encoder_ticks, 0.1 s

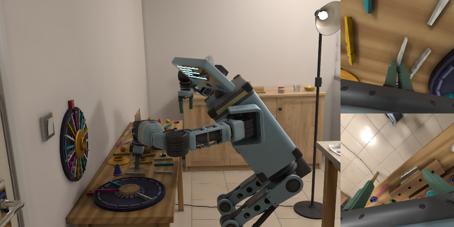R joints 145 69 -73 132 -59 110 -81, 340 -297 214, -1 0 -100, 48 88 0, 110. L joints 122 34 -87 94 78 -86 60, 597 163 27, 17 0 -98, -1 100 -1, 6. Torso joints 268. Base. Camera 317 1809 678, 6 -97 -23, -100 -5 -5
3703,2837,1217,3555,1378,3304,1124,110,3431,2436,1063,3114,2940,1068,2734,6,268,0,0,2048

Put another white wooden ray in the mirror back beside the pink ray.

3702,2835,1217,3555,1377,3304,1125,110,3458,2467,1077,3102,2966,1045,2705,0,269,0,0,2048
